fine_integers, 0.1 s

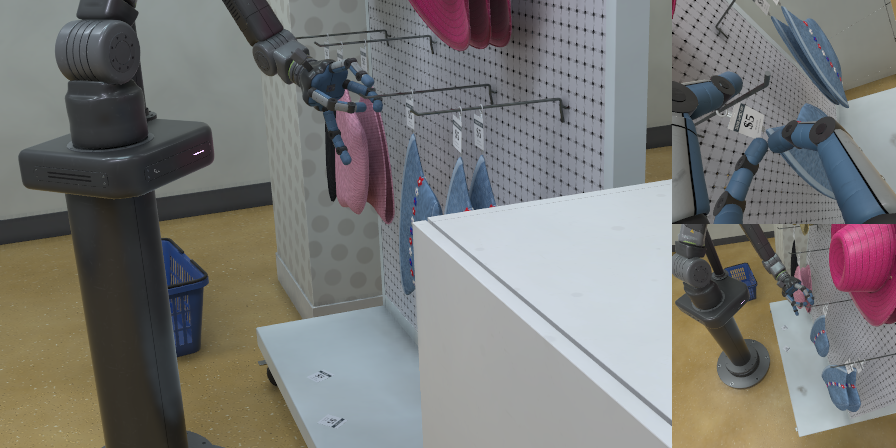R 470 175 887, 89 -31 -34, -32 11 -94, 150, tips 0 -57 147, -8 1 132, 0 113 129, -34 0 146. Camera 1366 -1437 1298, -49 81 -32, 87 49 -7
47039,17529,88690,-12375,17411,-12189,15010,0,-5695,14682,-840,54,13157,-1,11350,12909,-3363,-15,14644

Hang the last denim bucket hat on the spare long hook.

50954,20510,88738,-13115,16550,-11579,15010,0,-5722,14670,-800,56,13206,-1,11462,12791,-3372,-16,14639
